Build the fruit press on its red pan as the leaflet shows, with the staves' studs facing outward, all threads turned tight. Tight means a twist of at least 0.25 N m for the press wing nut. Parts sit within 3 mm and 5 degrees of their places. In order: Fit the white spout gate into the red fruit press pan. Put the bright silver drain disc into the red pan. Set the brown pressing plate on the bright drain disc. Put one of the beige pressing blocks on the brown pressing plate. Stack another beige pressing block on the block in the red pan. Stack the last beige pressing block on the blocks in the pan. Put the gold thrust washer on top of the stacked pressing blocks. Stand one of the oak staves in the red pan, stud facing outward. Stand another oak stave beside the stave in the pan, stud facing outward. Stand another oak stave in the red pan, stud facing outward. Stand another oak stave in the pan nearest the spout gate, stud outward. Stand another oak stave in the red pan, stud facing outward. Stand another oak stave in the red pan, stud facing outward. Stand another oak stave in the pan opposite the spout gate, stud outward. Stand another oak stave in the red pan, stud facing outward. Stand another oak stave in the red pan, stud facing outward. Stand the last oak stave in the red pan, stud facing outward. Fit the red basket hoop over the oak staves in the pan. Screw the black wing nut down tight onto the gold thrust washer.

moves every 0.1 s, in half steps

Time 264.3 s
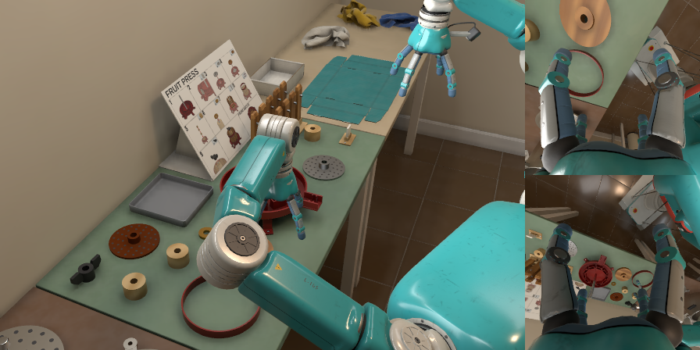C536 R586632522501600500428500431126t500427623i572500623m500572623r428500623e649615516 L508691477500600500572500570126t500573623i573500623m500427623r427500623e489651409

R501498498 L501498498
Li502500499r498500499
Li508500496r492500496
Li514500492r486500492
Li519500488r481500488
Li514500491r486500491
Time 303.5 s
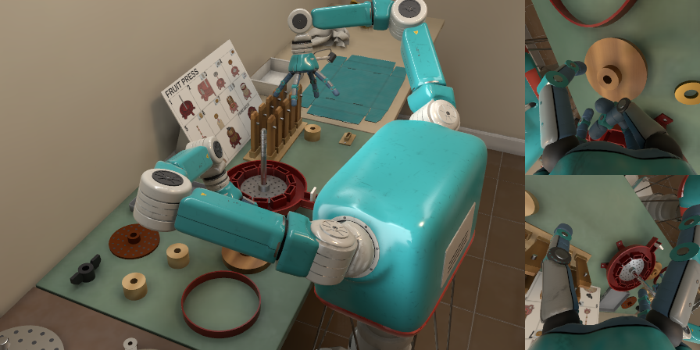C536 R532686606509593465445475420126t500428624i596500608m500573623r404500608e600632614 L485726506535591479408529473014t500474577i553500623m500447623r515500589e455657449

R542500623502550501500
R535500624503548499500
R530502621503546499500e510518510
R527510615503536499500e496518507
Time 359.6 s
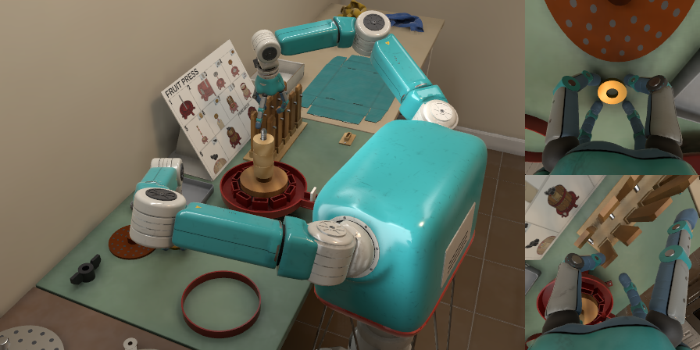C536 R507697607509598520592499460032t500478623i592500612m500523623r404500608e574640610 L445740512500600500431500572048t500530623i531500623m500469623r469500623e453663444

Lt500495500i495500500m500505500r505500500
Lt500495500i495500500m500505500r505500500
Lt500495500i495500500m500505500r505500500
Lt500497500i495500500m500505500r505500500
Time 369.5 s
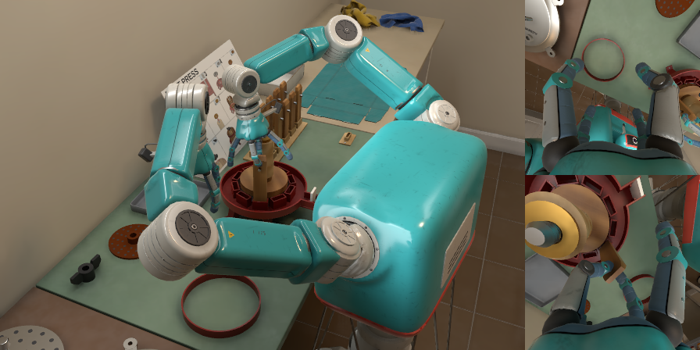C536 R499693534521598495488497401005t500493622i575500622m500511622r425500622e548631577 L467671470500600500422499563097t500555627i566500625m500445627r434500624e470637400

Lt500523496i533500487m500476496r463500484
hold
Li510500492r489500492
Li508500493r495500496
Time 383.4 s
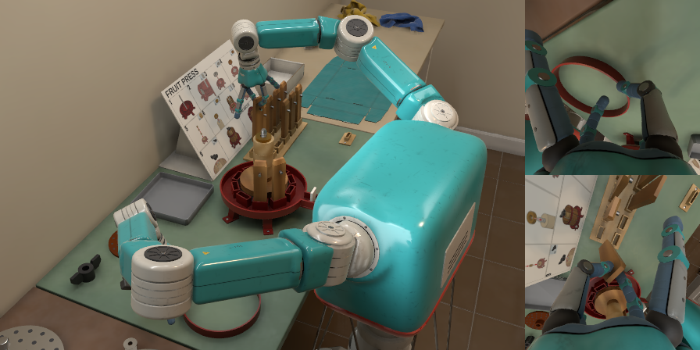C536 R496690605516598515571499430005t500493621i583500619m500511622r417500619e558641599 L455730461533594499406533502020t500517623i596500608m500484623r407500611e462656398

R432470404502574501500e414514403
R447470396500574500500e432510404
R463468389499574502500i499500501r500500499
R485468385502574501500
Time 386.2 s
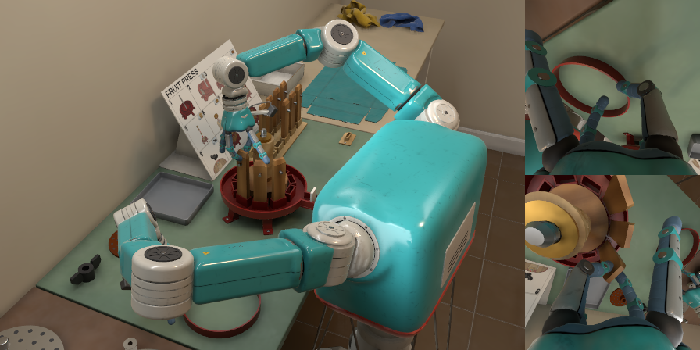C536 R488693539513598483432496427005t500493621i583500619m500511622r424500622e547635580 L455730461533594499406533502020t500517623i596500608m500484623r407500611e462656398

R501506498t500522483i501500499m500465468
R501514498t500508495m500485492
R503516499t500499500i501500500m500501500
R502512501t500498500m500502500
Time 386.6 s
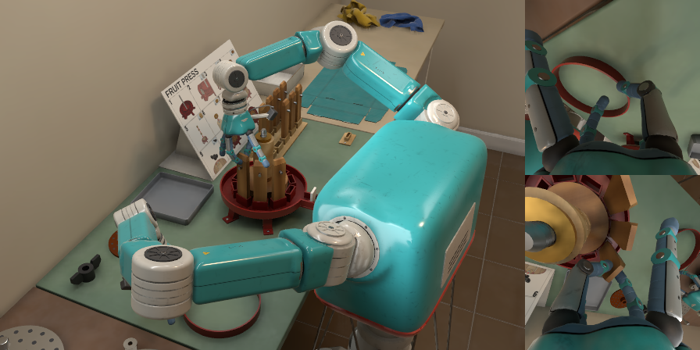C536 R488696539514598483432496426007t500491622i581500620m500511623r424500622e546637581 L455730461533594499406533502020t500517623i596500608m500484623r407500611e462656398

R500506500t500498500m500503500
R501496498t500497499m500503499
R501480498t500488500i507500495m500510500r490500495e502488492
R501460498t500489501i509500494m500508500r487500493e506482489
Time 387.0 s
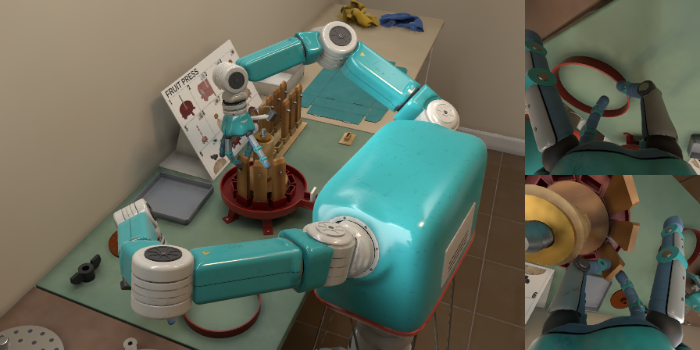C536 R488696539513598483432496427017t500486622i584500618m500517622r422500621e546636580 L455730461533594499406534502020t500517623i596500608m500484623r407500611e462656398

R500440496500496500500i508500494m500506501r489500493e504480484
R501432503500488500500i508500494r493500495e504482484
R503450531500476500500r496500497e506492501
R509478564500460500500
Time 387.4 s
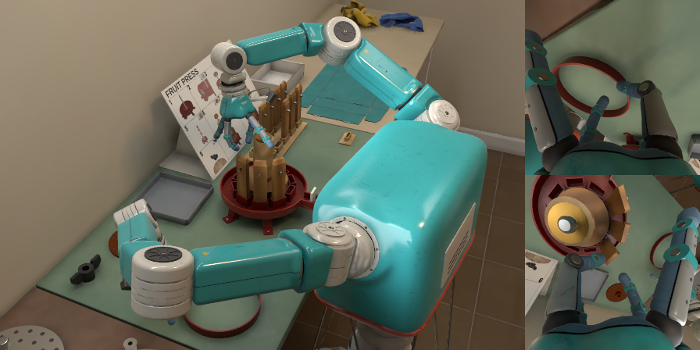C536 R488684541515598484440496420031t500478623i594500611m500522623r412500615e548633578 L455730461533594499406534502020t500517623i596500608m500484623r407500611e462656398

R511496593501442503500i502500498r496500497
R515508611501426503500r497500497
R517514616502420501500r497500497e518520546
R517516616502418501500r495500495e520516543
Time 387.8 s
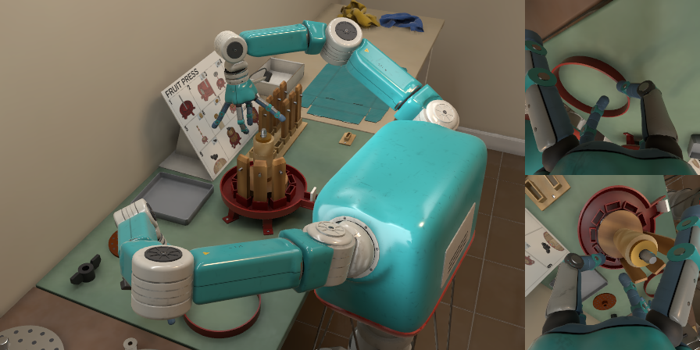C536 R491685564520598493487496401031t500478623i596500609m500522623r409500613e551637588 L455730461533594499406534502020t500517623i596500608m500484623r407500611e462656398

R516518613504418502500r493500494e524518545
R518520614504418502500e527518547
R518520614504418502500r497500497e532516547
R518520614504418502500r499500499e535520549
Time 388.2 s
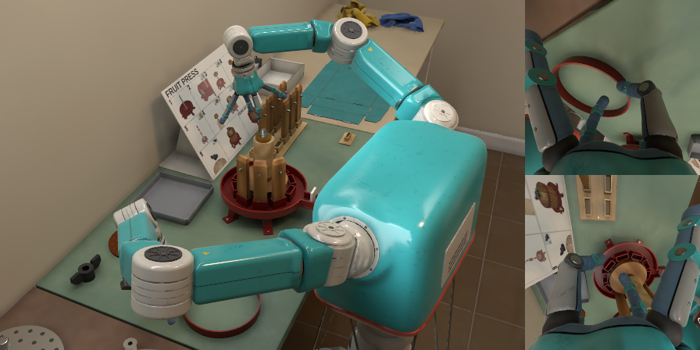C536 R494689587520598505540497408031t500478623i596500609m500522623r404500609e557641598 L455730461534594499406534502020t500517623i596500608m500484623r407500611e462656398

R516522613504418502500e538522548
R516522613504420502500r499500499e540518544
R516520604504436502500
R513516589502456501500
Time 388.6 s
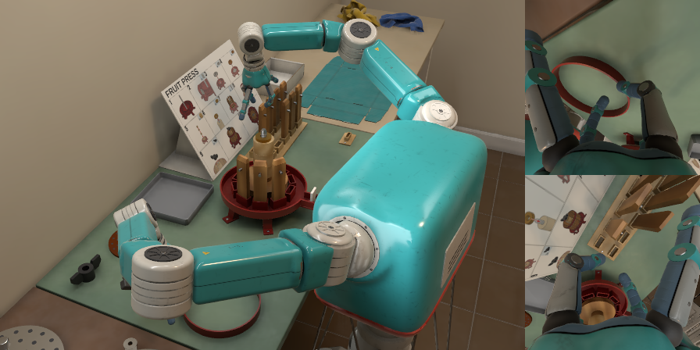C536 R498695615511598517587499451031t500478623i596500609m500522623r404500609e566645608 L455730461533594499406533502020t500517623i596500608m500484623r407500611e462656398

R509510564502476501500
R507506538
R505502516500498500500
hold
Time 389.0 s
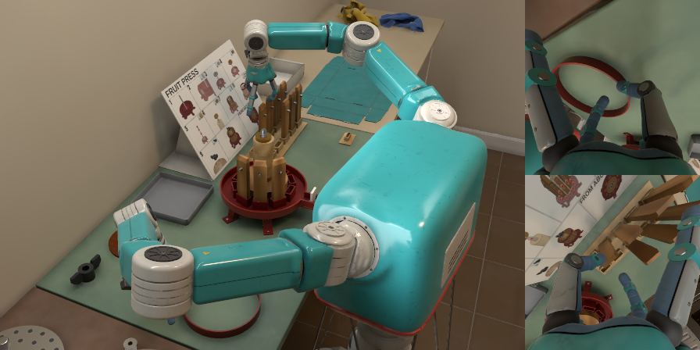C536 R500697625509598518592499460031t500478623i596500609m500522623r404500608e568648611 L455730461533594499406533502020t500517623i596500608m500484623r407500611e462656398

hold
hold
hold
hold
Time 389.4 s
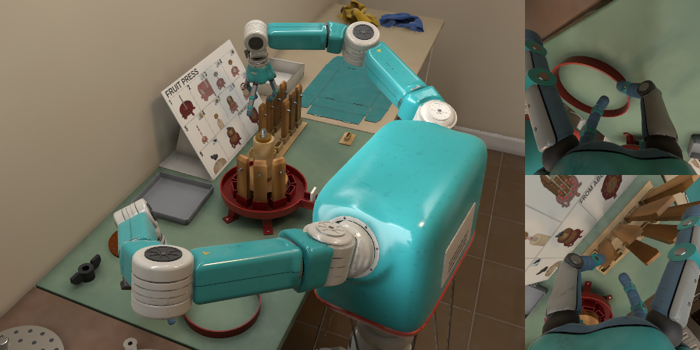C536 R499697625509598518592499461031t500478623i596500609m500522623r404500608e568648611 L455730461533594499406533502020t500517623i596500608m500484623r407500611e462656398

hold
R501504498t500504500m500495500
R501514498
R501528498t500504500m500495500
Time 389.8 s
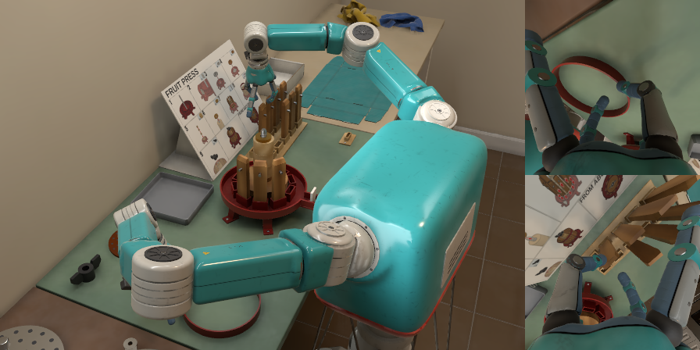C536 R499699625509598518592499461026t500481623i596500609m500520623r404500608e568649611 L455730461533594499406533502020t500517623i596500608m500484623r407500611e462656398

R501540498502502501500t500504500m500495500
R501534498t500504500m500495500
R501518498t500504500m500494500e497504501
R501506498t500504500m500494499e501496498
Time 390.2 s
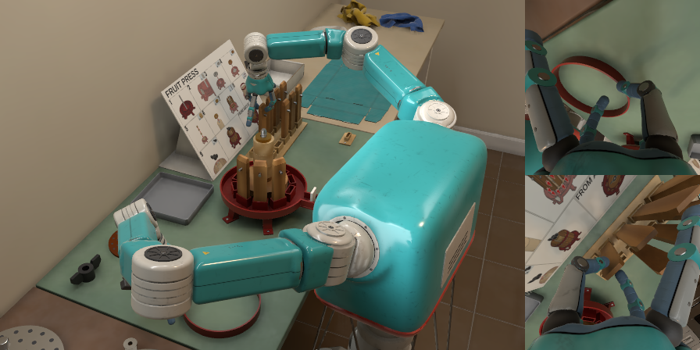C536 R499706625509598519592499460015t500485623i596500609m500514624r404500608e568651612 L455730461533594499406534502020t500517623i596500608m500484623r407500611e462656398

Rt500504500m500494499
Rt500504500m500495500
Rt500505497m500492495
Rt500518488i496500503m500473480r504500503
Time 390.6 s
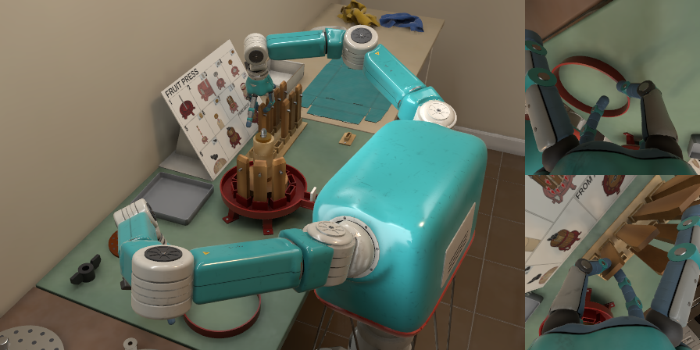C536 R499707625509598519592500460009t500488623i596500609m500510624r404500608e568651612 L455730461533594499406533502020t500517623i596500608m500484623r407500611e462656398

R502494501t500528476i495500504m500462461r505500504
R503478499t500531473i495500504m500461456r505500504
R502456496i495500504m500461457r505500504
R506444489i495500504r505500504
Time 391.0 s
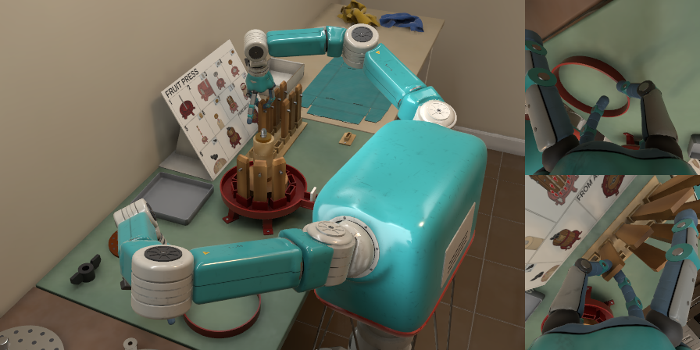C536 R499704625509598519591500460005t500490621i591500612m500509622r408500612e568649611 L455730461534594499406534502020t500517623i596500608m500484623r407500611e462656398

R515442476t500529475i494500504r506500504
R534448446i494500504r506500504
R553456415i494500504r506500504e543460505
R562462399i494500503r506500503e544460503
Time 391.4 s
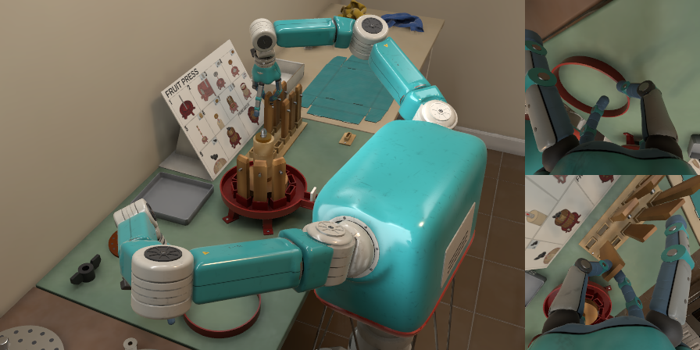C536 R504693616509598519592500460005t500490621i585500617m500509622r415500617e574642611 L455730461534594499406534502020t500517623i596500608m500484623r407500611e462656398

R563466393501500498500i494500503r506500503e535464498
R555468386i495500503r506500503e521466491
R544468381i495500502r505500502e503466481
R534468379e488466471
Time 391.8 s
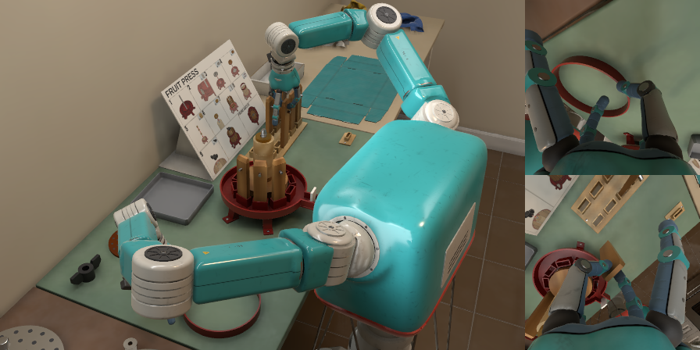C536 R517685589509598520592499460005t500490621i578500621m500509622r423500621e579634609 L455730461534594499406534502020t500517623i596500608m500484623r407500611e462656399

R524468376e474466461
R511468374e459466450
R500470375e450466441
R497480380e448472436
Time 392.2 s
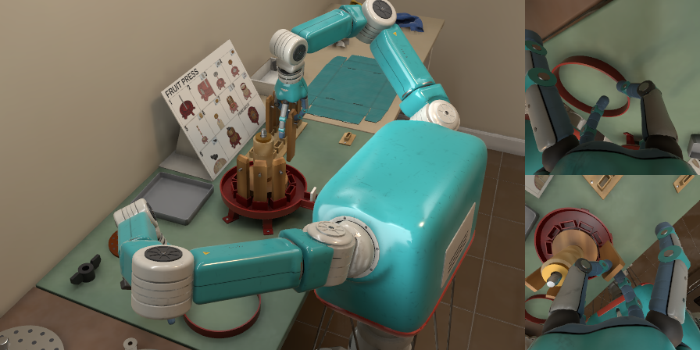C536 R520680565510597520591499460005t500490621i575500622m500509622r425500621e571626599 L455730461533594499406533502020t500517623i596500608m500484623r407500611e462656398

R497492392e454480438
R497518426e463496459
R499542461e473510483
R500546487
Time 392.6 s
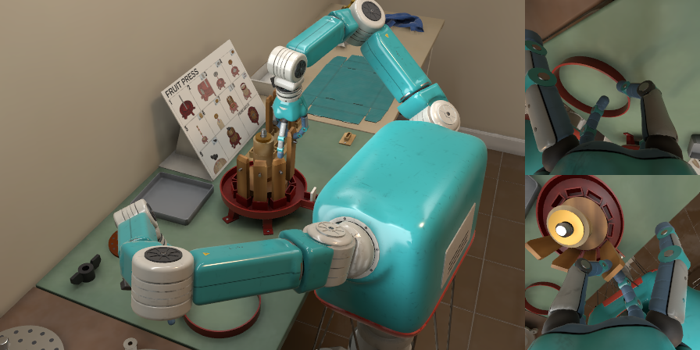C536 R519682546510597521591499459005t500490621i575500622m500509622r425500621e562625589 L455730461533594499406533502020t500517623i596500608m500484623r407500611e462656398

R502536496
R501518498
hold
R502498501499500502500
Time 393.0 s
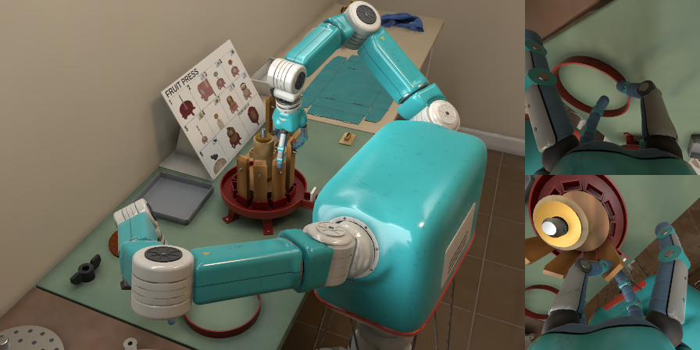C536 R519689545510597520591499459005t500490621i575500622m500509622r425500621e560627590 L455730461533594499406533502020t500517623i596500608m500484623r407500611e462656398

R502496501
hold
R501498498
R501502498501500498500
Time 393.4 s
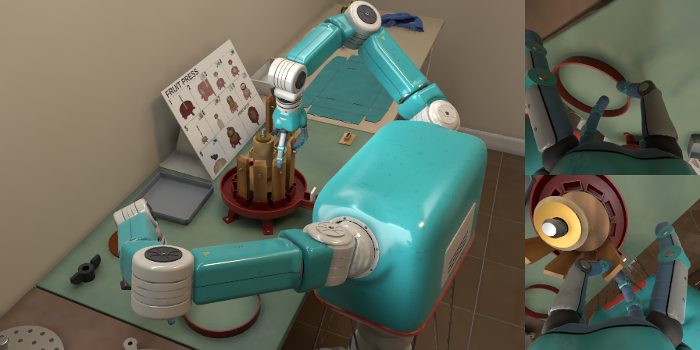C536 R519689545510598520591499459005t500490621i575500622m500509622r425500621e561627590 L455730461533594499406533502020t500517623i596500608m500484623r407500611e462656398

R502506496501502498500
R502506496501502498500
R503508499
R503510499
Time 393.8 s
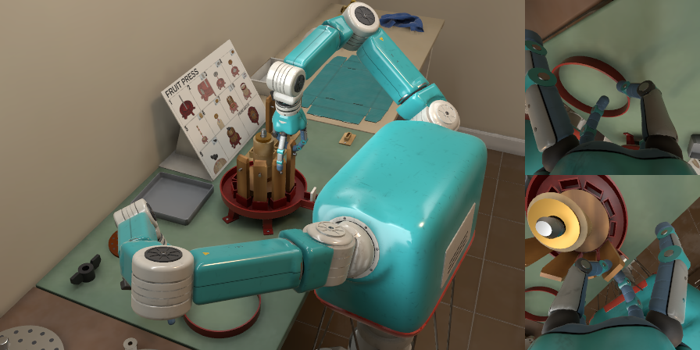C536 R519691544511597521591498458005t500490621i575500622m500509622r425500621e559628590 L455730461533594499406533502020t500517623i596500608m500484623r407500611e462656398

R501512498
R501510498
hold
R503500499
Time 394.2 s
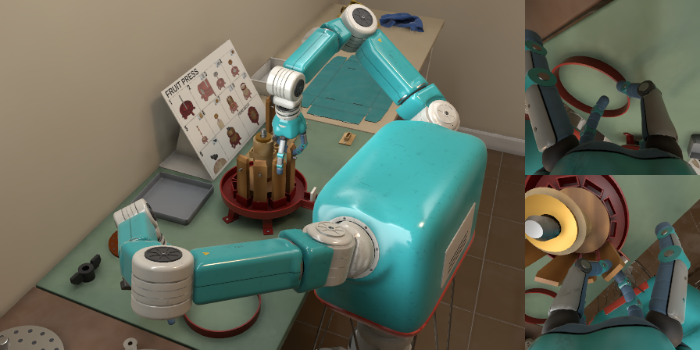C536 R519693544511597521591498458005t500490621i575500622m500509622r425500621e559629590 L455730461533594499406533502020t500517623i596500608m500484623r407500611e462656398

hold
hold
hold
R501506498t500516490m500475482
R501514498t500499500m500499500
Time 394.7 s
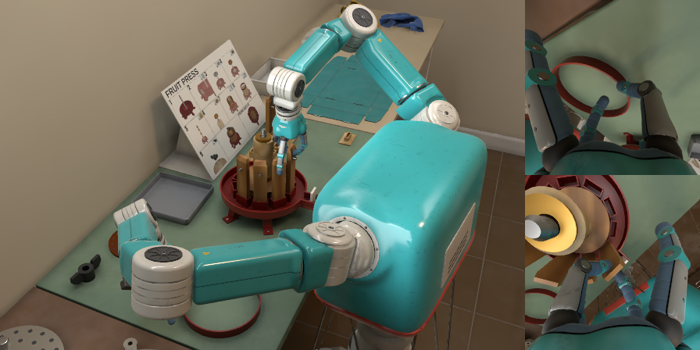C536 R519694544511597521591499458005t500490621i575500622m500509622r425500621e558629590 L455730461533594499406533502020t500517623i596500608m500484623r407500611e462656398

R502516501t500499500m500501500
R502512501t500498500m500502500e498502499
Rt500498499m500503499e499498497
R501496498t500492500i506500497m500509500r494500497
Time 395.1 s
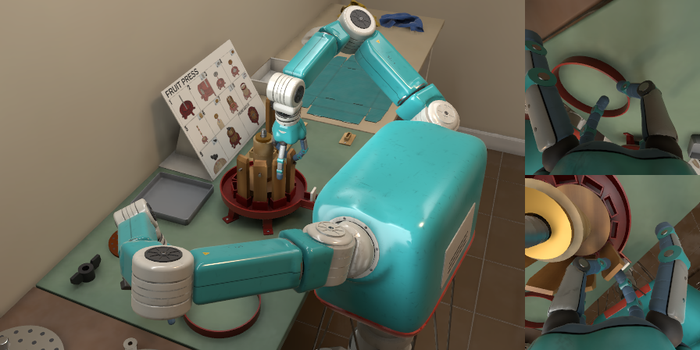C536 R519697545511597521591498458011t500487622i575500622m500512622r425500621e558630590 L455730461533594499406533502020t500517623i596500608m500484623r407500611e462656398

R504478497t500489500i513500493m500511500r490500495
R504458497t500493501i513500493m500509501r485500492
R504438500i514500491
R503428506i510500493r490500492e524472497
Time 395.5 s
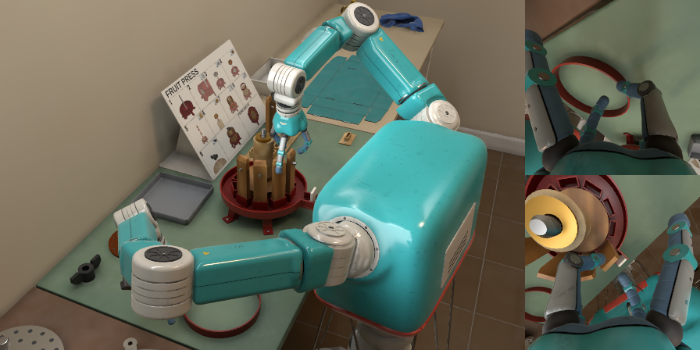C536 R520689544511597521591499458030t500478622i588500614m500521623r411500614e560627590 L455730461533594499406533502020t500517623i596500608m500484623r407500611e462656398

R502442538i507500495r494500495e533482515
R501464573i504500497r495500496e540500540
R498484604e546516557
R497492619r499500499e550522559
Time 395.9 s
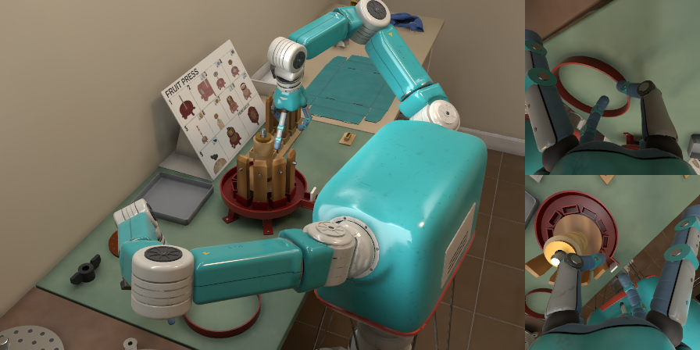C536 R519680559511597520591498459031t500478623i596500609m500522623r404500609e569626597 L455730461534594499406534502020t500517623i596500608m500484623r407500611e462656398

R499498624e551526557
R499502624500498500500e548526551
R497506623r497500498e544528544
R497506623r498500498e539528537
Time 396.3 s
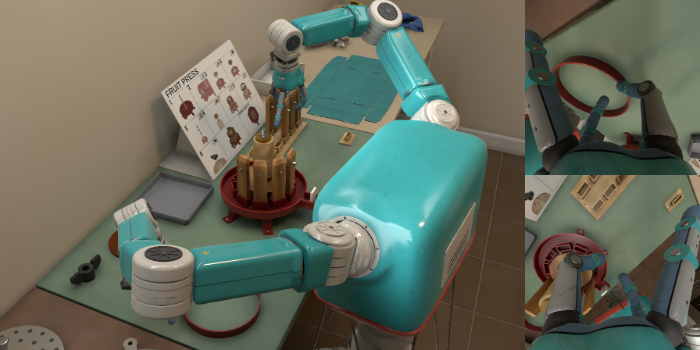C536 R519681586511598519591498460031t500478623i596500609m500522623r406500611e579632608 L455730461533594499406533502020t500517623i596500608m500484623r407500611e462656398

R497510623502500501500r498500498e533528532
R498514622e529526527
R499520620e522528523
R498528617e512530520
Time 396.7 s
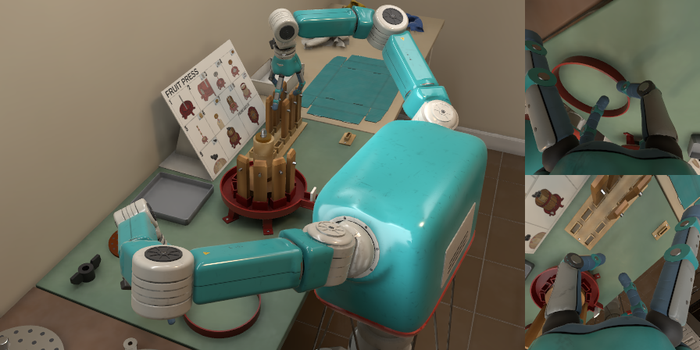C536 R518685613510598519591498460031t500478623i596500609m500522623r404500609e585638614 L455730461533594499406533502020t500517623i596500608m500484623r407500611e462656398

R497540603e507532517
R498546583e503530515
R501542548e501524512
R501530519e503514506
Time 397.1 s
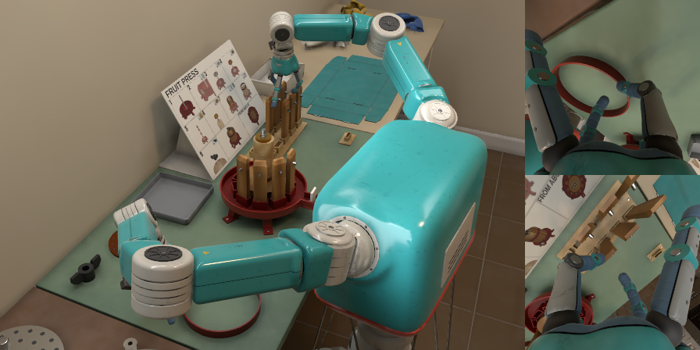C536 R518695632510598519592498460031t500478623i596500609m500522623r404500609e586645617 L455730462533594499406533502020t500517623i596500608m500484623r407500611e462656398

R500514504
R500502500
hold
hold
R502504496499500502500t500504500m500495500
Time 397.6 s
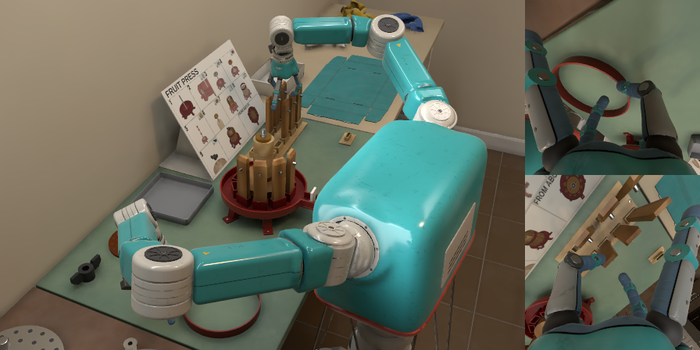C536 R518697632510598519592499460031t500478623i596500609m500522623r404500609e586646618 L455730461533594499406533502020t500517623i596500608m500484623r407500611e462656398

R502516496
R501532498t500504500m500495500
R501544498t500504500m500495500
R502538496t500504500m500495500
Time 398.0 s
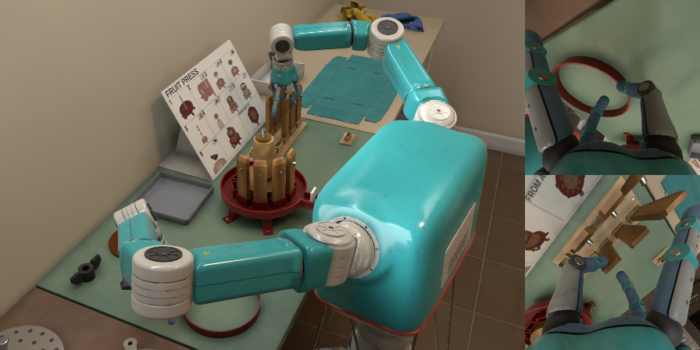C536 R518704632509598519592499460021t500483623i596500609m500517623r404500609e586649619 L455730461533594499406533502020t500517623i596500608m500484623r407500611e462656398

R502520496t500504500m500495500
R501508498499500502500t500504500m500495500
Rt500504501m500495500
Rt500504501m500494500
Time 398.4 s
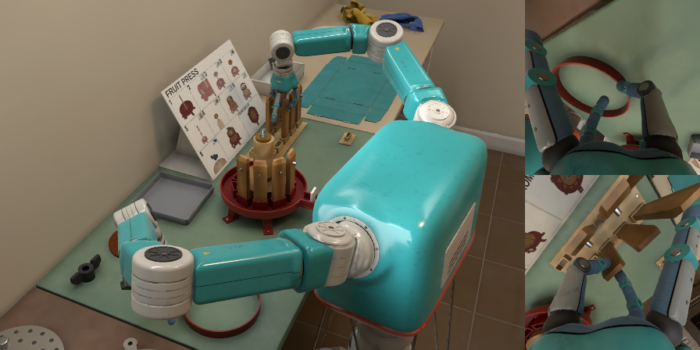C536 R518707632509598518592500460011t500487623i596500609m500512624r404500609e586650620 L455730461533594499406533502020t500517623i596500608m500484623r407500611e462656398

Rt500503500m500498500
Rt500513491i499500501m500480487r502500502
R503494499t500525480i497500503m500465468r505500504
R503478499t500531471i494500505m500459452
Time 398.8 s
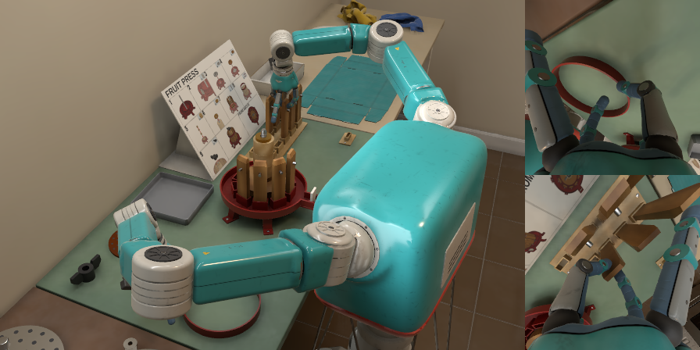C536 R518707632509598518592499460006t500490622i595500610m500509623r406500610e586650620 L455730461533594499406533502020t500517623i596500608m500484623r407500611e462656398

R501460498i494500505m500460454r505500504
R498448492500502500500t500530473i494500504m500460455r505500504
R494444481500508500500t500530474i495500504r505500504
R481452451500530500500i494500504r506500504e469472478
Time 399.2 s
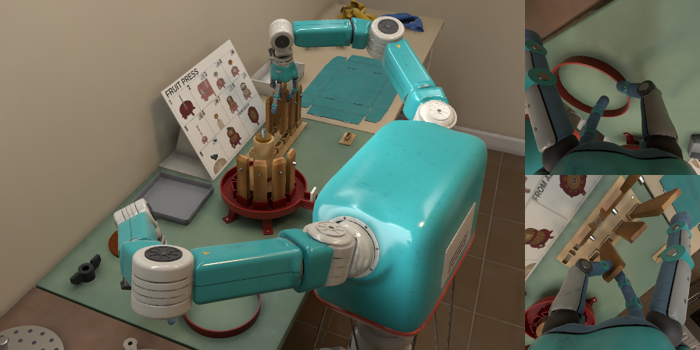C536 R517697630509598518591499457005t500491622i588500615m500509622r412500615e586646618 L455730461533594499406533502020t500517623i596500608m500484623r407500611e462656398

R468460421500554500500i494500504r506500504e449472468
R459464403500576500500i496500502r505500503e435476460
R459466396500592500500i497500502r505500503e427478454
R458468393500600500500i497500501e432480449
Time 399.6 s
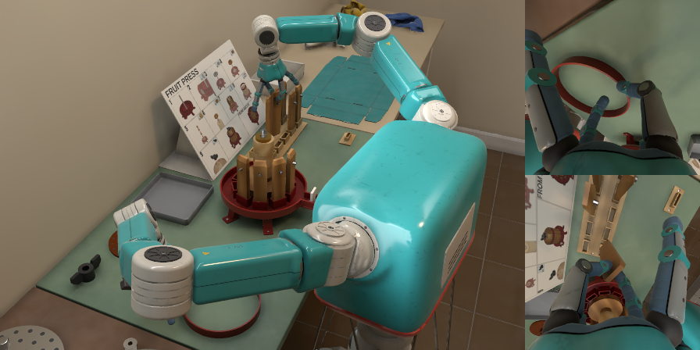C536 R510691613516598513563500423005t500491622i583500619m500509622r417500619e573641610 L455730461534594499406534502020t500517623i596500608m500484623r407500611e462656398

R456468392498602499500e437484448
R456470392498602499500e445484447
R456470392500600500500i496500502r501500501e453482447
R459470391500600500500e461480447
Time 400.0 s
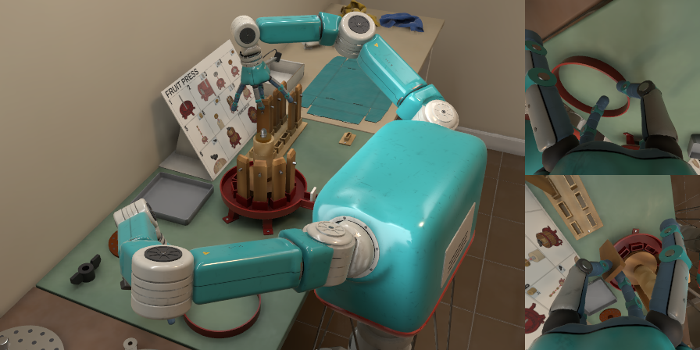C536 R500684589521598498492500400005t500491622i580500620m500509622r420500620e560637598 L455730461533594499406533502020t500517623i596500608m500484623r407500611e462656398

R459472391500602500500e467482448
R458476393500602500500i498500501r497500498e471480448
R458478393500598500500e476480448
R462486398500588500500e478484452
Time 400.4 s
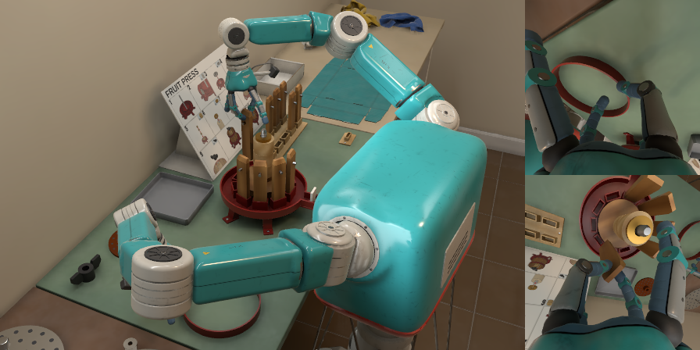C536 R488679562513598484420501440005t500491622i576500622m500509622r418500620e553632586 L455730461533594499406533502020t500517623i596500608m500484623r407500611e462656398

R467498409500574500500i499500500m500459454r500500499e482490458
R478518440499552502500e487502482
R488536471499530502500r503500501e493516505
R496540491r505500503
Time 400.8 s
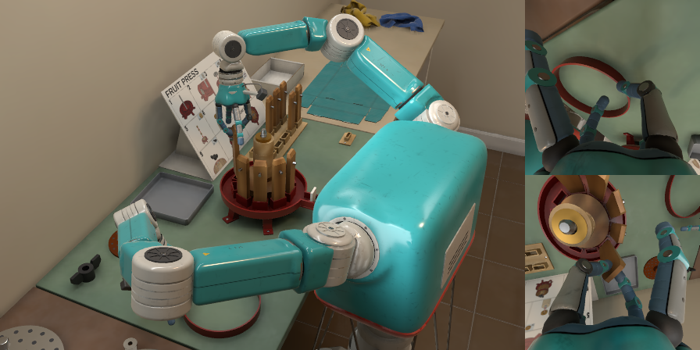C536 R482683549505598481403501477005t500491622i575500622m500509622r419500619e550633582 L455730461533594499406534502020t500517623i596500608m500484623r407500611e462657398

R499530497
R503516499500500500500
hold
hold
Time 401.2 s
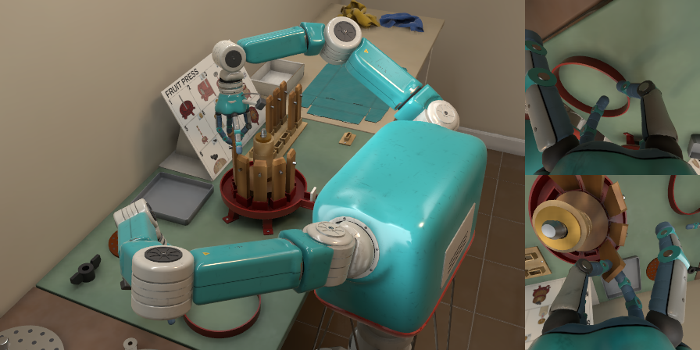C536 R482688548505598480402500479005t500491622i575500622m500509622r423500622e549634583 L455730461533594499406533502020t500517623i596500608m500484623r407500611e462656398

hold
R502502501499502502500
R501508503498504504500
R501508503
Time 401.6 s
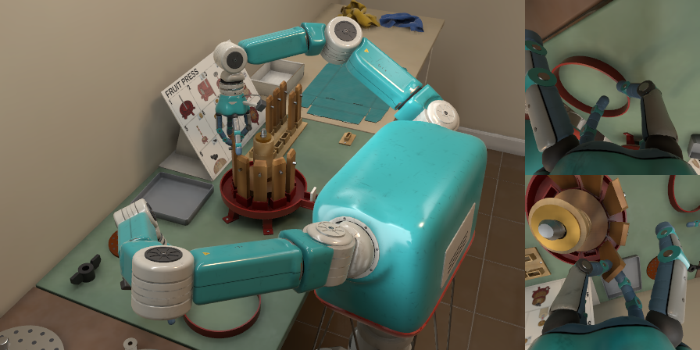C536 R482689549503598480402499480005t500491622i575500622m500509622r423500622e550635584 L455730461533594499406533502020t500517623i596500608m500484623r407500611e462656398

R502508501499502502500
R500512500
R500514500
R501512498
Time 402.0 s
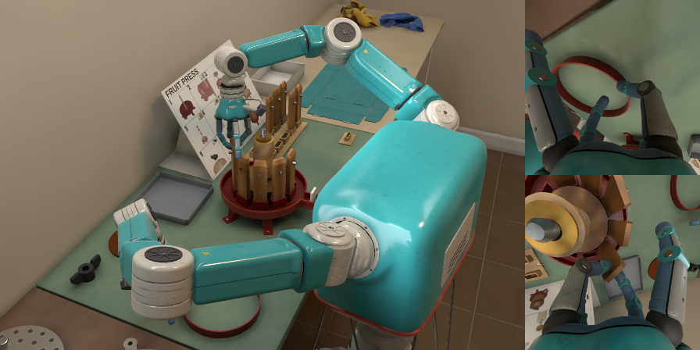C536 R482693549502598479402498481005t500491622i575500622m500509622r423500622e550636585 L455730461533594499406534502020t500517623i596500608m500484623r407500611e462656398

R503506499
R503502499
hold
hold
hold
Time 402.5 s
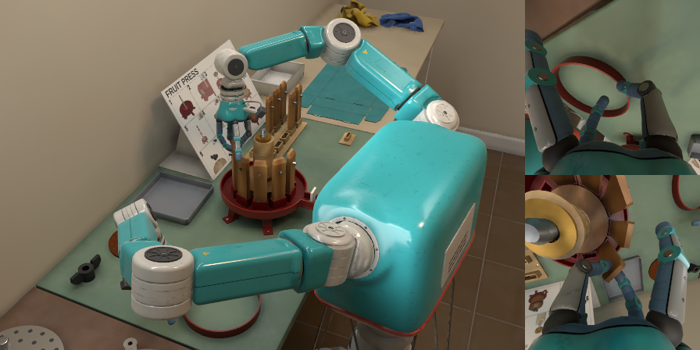C536 R482694549502598479402498481005t500491622i575500622m500509622r423500622e549637586 L455730461533594499406534502020t500517623i596500608m500484623r407500611e462656398

R501504498t500517489m500474481
R501512498t500499500m500499500
R503516499t500499500m500501500
R503512499t500498500m500502500
